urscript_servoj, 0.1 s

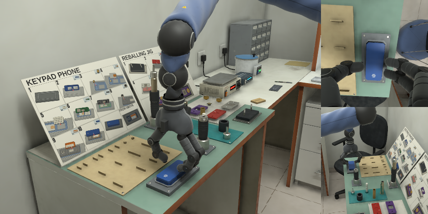R joints 112 25 -118 126 -65 5 20, 581 -60 42, 1 -1 -100, -98 20 -1, 46, tips 0 -35 158, 15 33 160, -15 33 160. Torso joints 566. Camera 268 654 508, 41 -84 -35, -90 -43 -3
servoj([1.9505, 0.4334, -2.0579, 2.2044, -1.1286, 0.0859, 0.3413])
rq_move(178)
set_thumb([0.000, -0.035, 0.158])
set_index([0.015, 0.033, 0.160])
set_middle([-0.015, 0.033, 0.160])
set_torso([0.566])

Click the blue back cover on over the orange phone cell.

servoj([2.0064, 0.4390, -2.0376, 2.2141, -1.1377, 0.1493, 0.3490])
rq_move(177)
set_thumb([0.000, -0.036, 0.158])
